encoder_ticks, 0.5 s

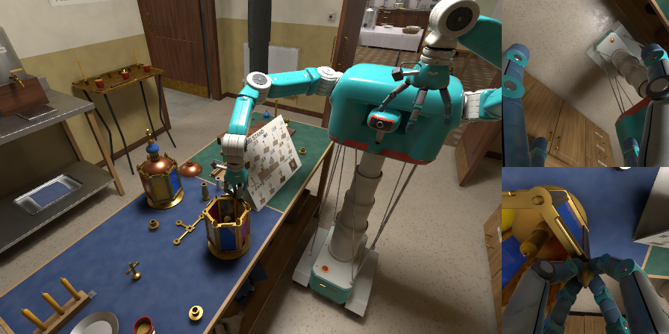R joints 83 56 -96 64 -75 72 60, 566 -381 996, -1 -2 -100, -79 62 0, 9, tips 0 -12 123, 12 0 122, 0 11 123, -11 0 122. L joints 114 35 -58 74 -67 116 -17, 414 67 1359, 0 0 -100, 0 -100 0, 126, tips 0 73 123, 73 0 123, 0 -73 123, -73 0 123. Torso joints 541. Base. Camera 1136 32 1645, -68 -42 -60, -52 85 -1
2998,2686,956,2781,1195,2871,2733,9,0,-12,123,12,0,122,0,11,123,-11,0,122,3346,2447,1385,2890,1286,3365,1854,126,0,73,123,73,0,123,0,-73,123,-73,0,123,541,0,0,2048

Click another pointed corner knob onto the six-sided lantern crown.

3000,2687,957,2784,1195,2873,2734,0,1,6,111,-13,-2,106,4,-13,107,11,-2,109,3345,2448,1385,2891,1286,3365,1854,126,0,73,123,73,0,123,0,-73,123,-73,0,123,541,0,0,2048
